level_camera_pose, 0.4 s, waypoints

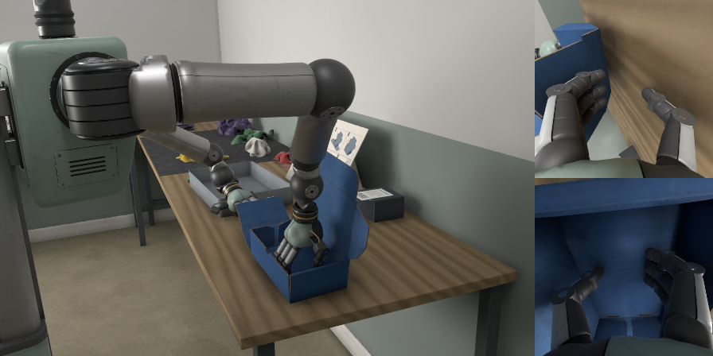R 59 574 1111, -6 99 14, -92 0 -39, 58, tips 0 -39 145, 23 38 146, 0 37 146, -23 38 146. L -55 557 1352, 48 48 -74, -8 86 50, 52, tips 0 36 145, 23 -34 147, 0 -34 147, -23 -34 147. Base. Camera 1425, -1 29 96, 100 5 0
R515643528494599514408500461058t500500500i500500500m500500500r500500500 L486639588548548426492586550052t500500500i500500500m500500500r500500500 B500500500

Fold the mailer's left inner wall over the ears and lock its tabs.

R514649529501600501408501461059 L486639588548548426492586550053t500500501i500499500m500499500r500499500
